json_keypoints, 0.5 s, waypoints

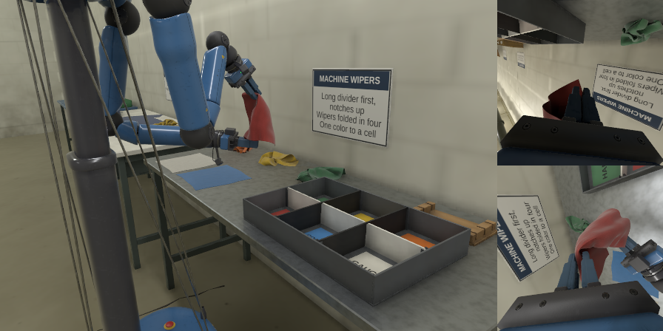R 446 -25 385, 63 2 -78, -78 2 -63, 12. L 444 -12 203, 74 -66 -13, 67 74 5, 7. Base. Camera -264 -1117 512, 50 82 -29, 85 -53 -5
{"right": {"points": [370.7, -27.2, 479.1, 458.2, -25.6, 395.4, 433.4, -25.0, 375.5]}, "left": {"points": [355.2, 67.1, 218.1, 453.0, -2.1, 203.6, 435.3, -21.8, 202.2]}, "base": [0.0, 0.0, 0.000]}

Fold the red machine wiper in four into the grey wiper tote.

{"right": {"points": [369.1, -52.1, 464.6, 457.7, -42.8, 383.0, 435.9, -41.6, 364.4]}, "left": {"points": [384.3, 119.8, 279.4, 474.4, 48.4, 243.8, 460.0, 35.2, 239.3]}}
